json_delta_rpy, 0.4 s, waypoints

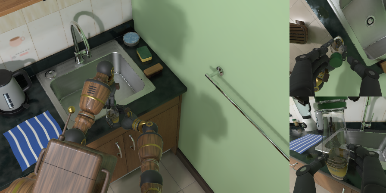R 743 133 259, 33 92 -21, 94 -34 0, 49, tips 0 -33 144, 23 32 147, 0 34 147, -23 34 146. L 743 130 382, 1 0 -100, 100 10 1, 50, tips 0 34 145, 23 -33 147, 0 -33 147, -23 -34 146. Camera -313 -319 1884, 59 15 -79, 22 -98 -3

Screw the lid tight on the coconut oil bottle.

{"right": {"position": {"x": 0.0, "y": 0.0, "z": 0.3}, "grip": 0.27, "thumb": {"thumb_x": 0.0, "thumb_y": 27.5, "thumb_z": -8.9}, "index": {"index_x": 0.0, "index_y": -13.5, "index_z": -2.4}, "middle": {"middle_x": 0.0, "middle_y": -16.5, "middle_z": -3.3}, "ring": {"ring_x": 0.0, "ring_y": -17.2, "ring_z": -3.2}}, "left": {"position": {"x": -2.0, "y": -4.8, "z": -1.1}, "rotation": {"roll": 0.0, "pitch": 0.1, "yaw": 26.6}, "thumb": {"thumb_x": 0.0, "thumb_y": 0.1, "thumb_z": -0.2}, "index": {"index_x": 0.0, "index_y": 0.1, "index_z": 0.0}, "middle": {"middle_x": 0.0, "middle_y": -0.3, "middle_z": -0.1}, "ring": {"ring_x": 0.0, "ring_y": 0.5, "ring_z": 0.2}}}
